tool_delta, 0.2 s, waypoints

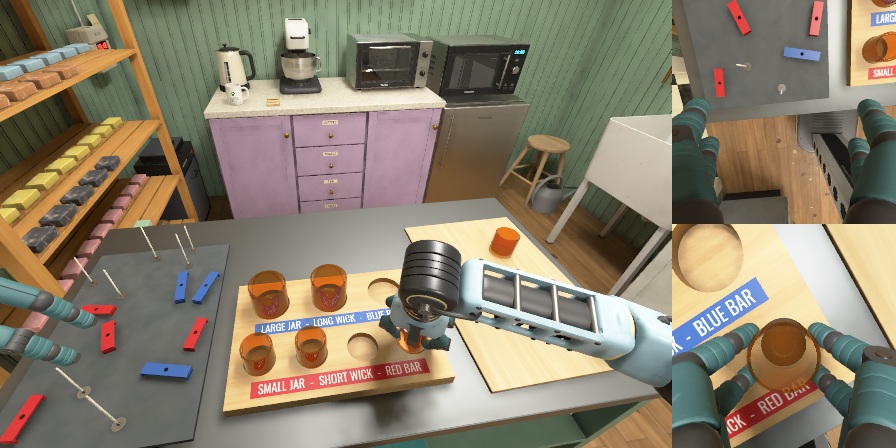R 139 482 311, 13 95 30, 92 0 -39, 36, tips 19 -26 130, 19 26 131, -19 26 131, -19 -27 131. L -330 282 170, -1 98 21, 100 0 4, 112, tips 19 66 131, 19 -66 131, -19 -66 131, -19 66 131. Base. Camera 548, 0 62 78, 100 0 0

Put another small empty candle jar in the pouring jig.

R498500506500500500485t499517495i500470488m500470488r500531487 L500500500 B500500500
